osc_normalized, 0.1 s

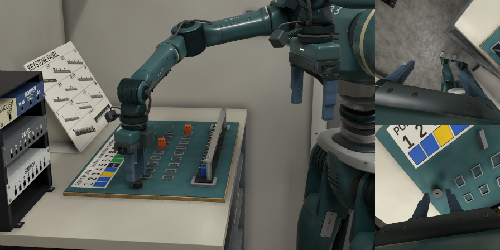R 551 -97 929, 1 0 -100, -71 -70 0, 40. L 292 297 1180, 0 0 -100, 0 -100 0, 110. Base. Camera 837 1286 1487, -28 -91 -30, -96 30 -2

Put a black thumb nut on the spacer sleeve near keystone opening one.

[-0.002, 0.007, -0.034, 0.000, 0.000, 0.000, 0.27, 0.000, 0.000, 0.000, 0.000, 0.000, 0.000, -1.00, 0.000, 0.000, 0.000]
